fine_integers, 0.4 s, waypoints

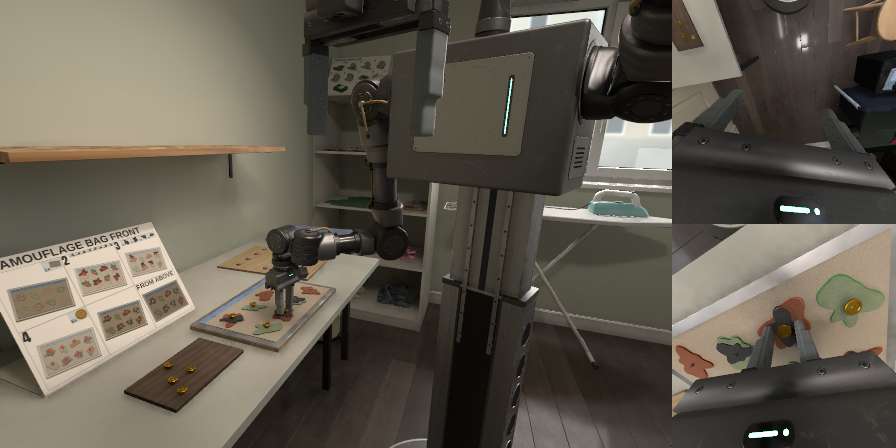R 215 -452 43, 0 0 -100, 98 20 0, 30. L 550 100 540, 0 0 -100, 0 100 0, 110. Base. Camera 803 311 524, -70 -67 -23, -70 72 2
21530,-45186,4265,19874,24321,-37,2983,55009,9997,54018,4,-31415,0,11000,0,0,0

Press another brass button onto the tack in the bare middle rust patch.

21458,-45174,5210,19886,24335,-31,2983,55045,9933,53996,11,-31411,-10,11000,0,-1,0
